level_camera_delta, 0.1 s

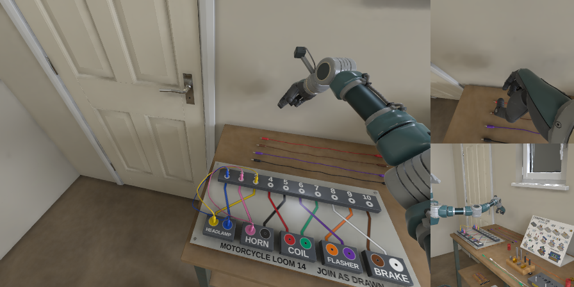R 235 376 597, -56 82 7, 41 20 89, 11, tips 18 28 106, 17 66 108, 6 43 74, -10 40 66, -22 40 59. Base. Camera 1412, 0 69 72, 100 0 0

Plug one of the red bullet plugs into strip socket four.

R501519500500500500501t500499501i499500500m500501501r500500500l500500500 B500500500
